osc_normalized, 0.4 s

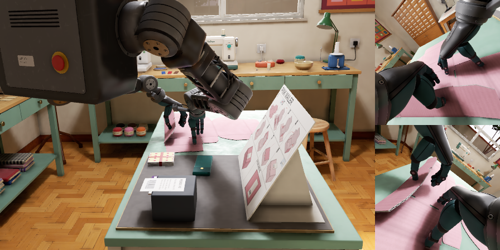R 634 -22 835, 3 1 -100, 92 40 3, 96, tips 13 -10 123, 21 102 126, 4 103 125, -13 105 122. L 655 78 868, 3 -2 -100, -78 62 -4, 42, tips 17 -21 124, 21 -77 125, 4 -78 125, -13 -78 122. Base. Camera -690 -678 1362, 84 44 -31, 45 -89 -3

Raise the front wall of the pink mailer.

[0.000, 0.000, 0.000, 0.000, 0.000, 0.000, -1.00, 0.000, 0.000, 0.000, 0.000, 0.000, 0.000, 0.000, 0.000, 0.000, 0.000, 0.000, 0.000, 0.000, 0.000, 0.000, 0.000, 0.000, 0.000, 0.00, -0.010, 0.023, 0.006, 0.000, 0.000, 0.000, 0.000, 0.000, 0.000, 0.000, 0.000, 0.000, 0.000, 0.000, 0.000]
